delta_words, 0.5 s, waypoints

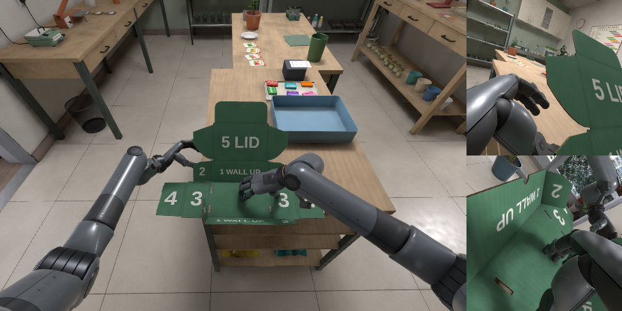R 89 642 384, -2 97 23, -100 -2 2, 96, tips 17 -13 121, 29 105 124, 6 105 125, -18 107 121. L -127 611 537, 88 47 8, -6 28 -96, 57, tips 17 -10 124, 27 -84 125, 6 -84 124, -16 -84 121. Base. Head 0 49. Camera 1438, 0 75 66, 100 0 0

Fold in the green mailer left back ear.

R down 11 away 1 ccw 1 tipleft 1 close 8t499506501i500502499m500502499r500501500 L right 3 up 12 near 27 tipnear 16 ccw 2 tipright 9 open 9t501506500i500496500m500496500r500496500 B500500500
